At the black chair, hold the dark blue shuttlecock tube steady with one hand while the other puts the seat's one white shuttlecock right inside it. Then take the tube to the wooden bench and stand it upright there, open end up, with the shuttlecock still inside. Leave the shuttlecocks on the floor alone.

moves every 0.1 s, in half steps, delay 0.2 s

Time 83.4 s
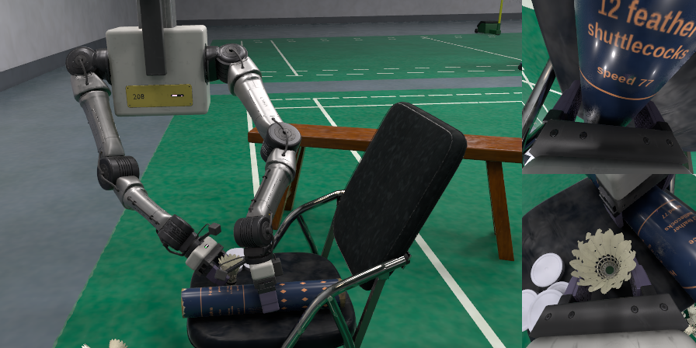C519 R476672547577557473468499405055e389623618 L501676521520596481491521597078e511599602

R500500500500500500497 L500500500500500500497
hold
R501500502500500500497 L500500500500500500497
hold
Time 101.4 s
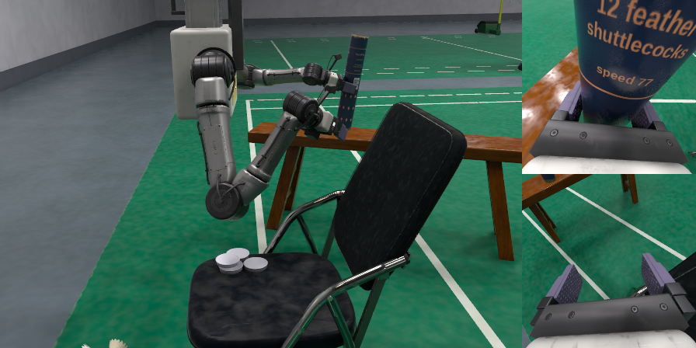C519 R548597623551557564578500438094e474633579 L595592792595530498496505400070e478585828

L523512610498476492500
L525512608498474492500
L525512608499474491500
L524514607500476493500e520524483
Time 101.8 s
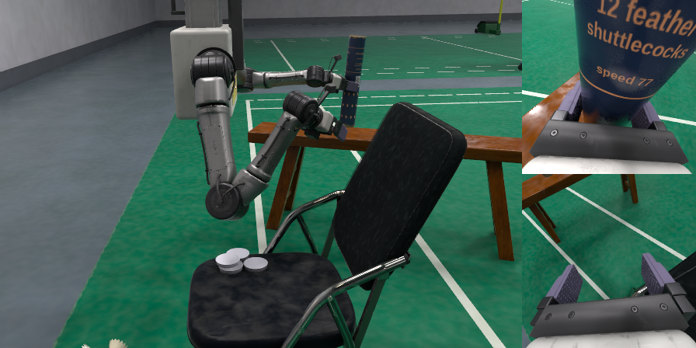C519 R548597623551557564578500438094e474633579 L600595816596525515515503401070e476589826

L523518601499478494500e526518485
L520526593499482494500
L518538580500488496500
L516546562499494498500
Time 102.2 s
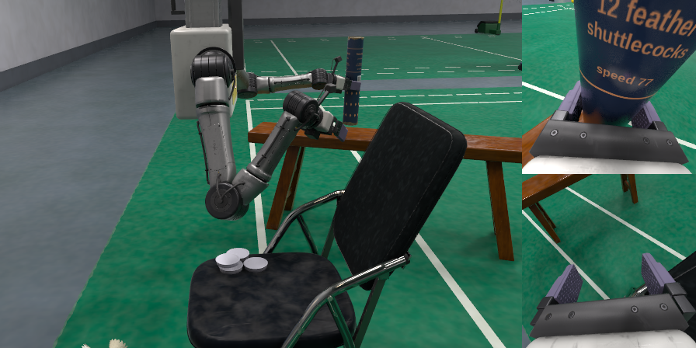C519 R548597623551557564578500438094e474633579 L605598839593520532532501405070e480594823

L513550546
L508542530
L506536518
L502528508
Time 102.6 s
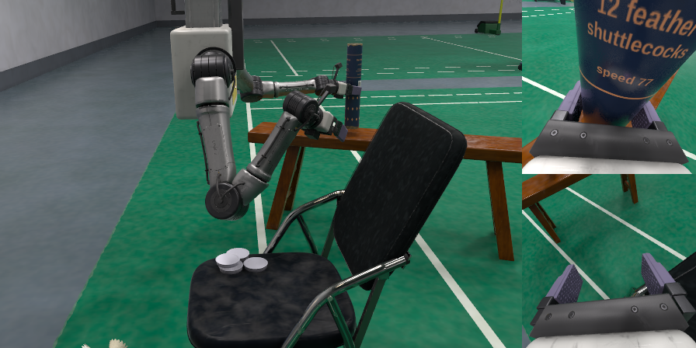C519 R548597623551557564578500438094e474633579 L608607854591518537537500407070e486598820

L501520502
L500512500
L500510500
hold
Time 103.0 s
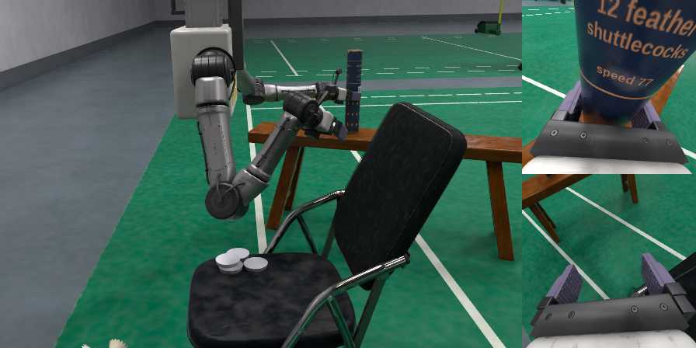C519 R548597623551557564578500438094e474633579 L609613856591518537537500407070e488600818

hold
L499512498
hold
L499512498500498500525
hold
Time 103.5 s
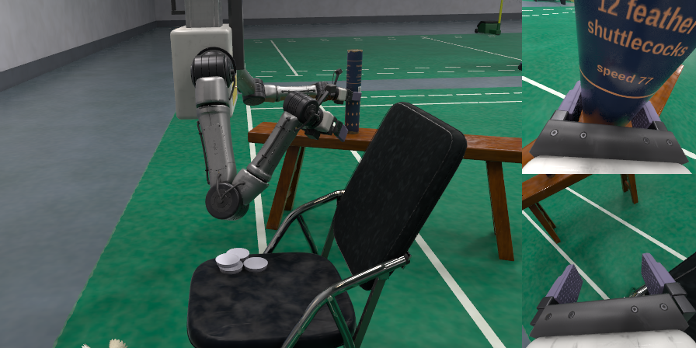C519 R548597623551557564578500438094e473633579 L609613857591517537537500407070e488600818

hold
hold
hold
hold
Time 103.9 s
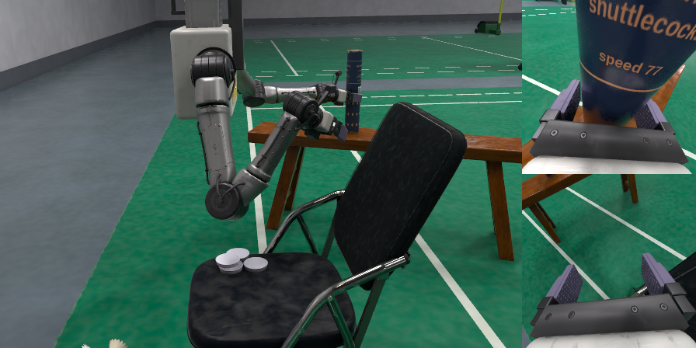C519 R548597623551557564578500438094e474633579 L609615856591517537538500407088e488601817

L500498500
L490500494
L475498489
L455496483
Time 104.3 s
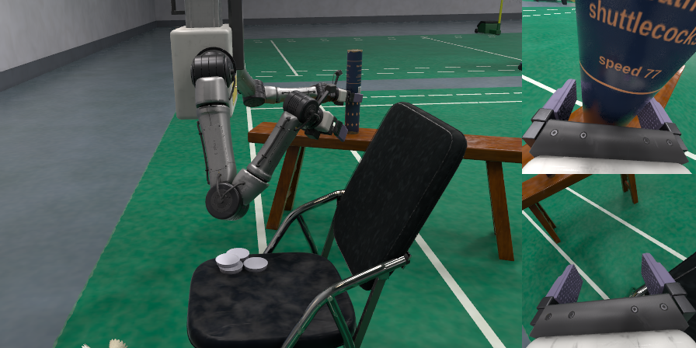C519 R548597623551557564578500438094e474633579 L609614856591517537538500407094e488602817

L439494476
L428488473
L424482471
L423476469
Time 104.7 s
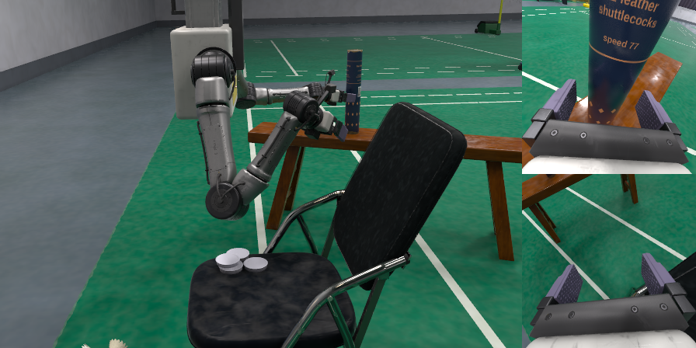C519 R548597623551557564578500438094e474633579 L598613852591518537538500407094e478604818

L427474471e422486509
L445478477e440484508
L465484488e463492504
L485492495e481500500
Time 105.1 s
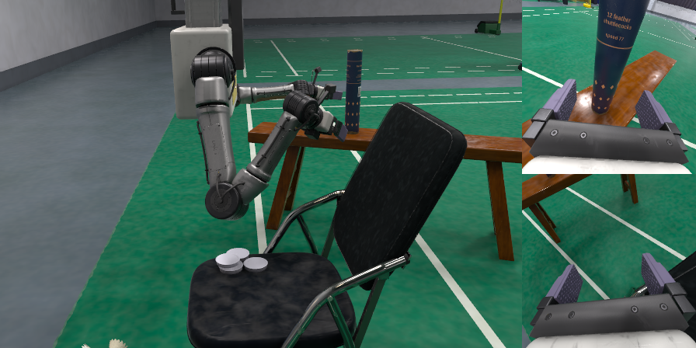C519 R548597623551557564578500438094e473633579 L582609845591518537538500407094e460603819

Le495500499
L502500499
hold
hold
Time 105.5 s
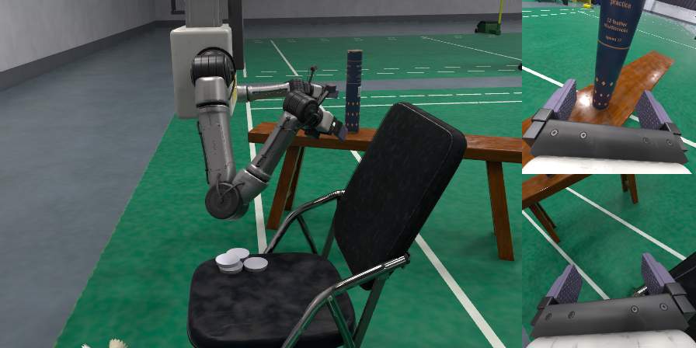C519 R548597623551557564578500438094e474633579 L579607844591517537538500407094e455602820

hold
hold
hold
hold
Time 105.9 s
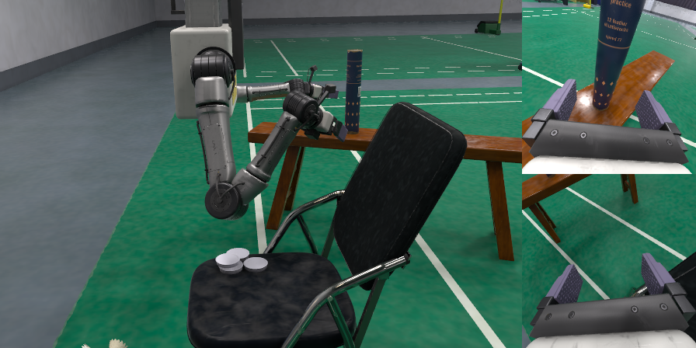C519 R548597623551557564578500438094e473633579 L579607844591517537538500407094e455602820

hold
hold
hold
hold
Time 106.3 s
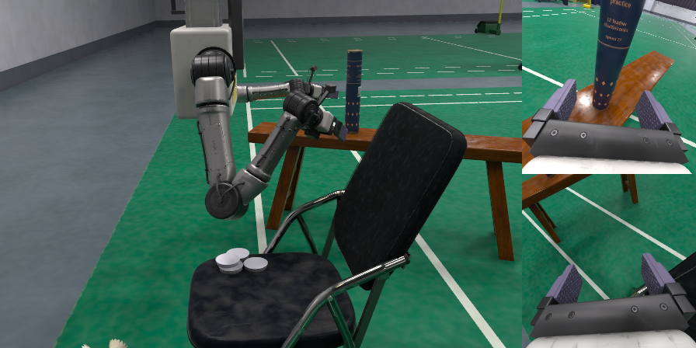C519 R548597623551557564578500438094e473633579 L579607844591517537538500407094e455602820

hold
hold
hold
hold
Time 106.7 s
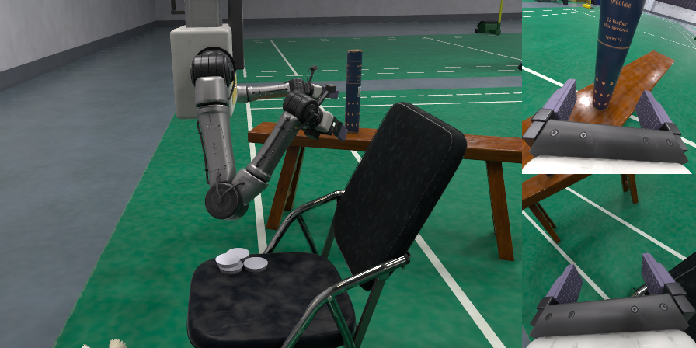C519 R548597623551557564578500438094e473633579 L579607844591517537538500407094e455602820

done
